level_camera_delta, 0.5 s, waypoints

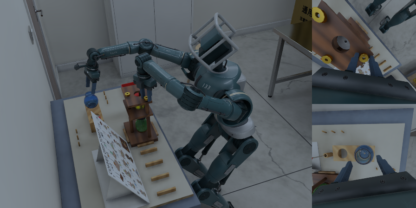R -427 1046 1515, -22 97 -14, -52 0 85, 72. L -93 945 1273, 0 100 0, 77 0 -63, 31. Base. Camera 1252, -3 61 79, 100 5 0

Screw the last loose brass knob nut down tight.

R500500500 L500500500500382500500 B500500500
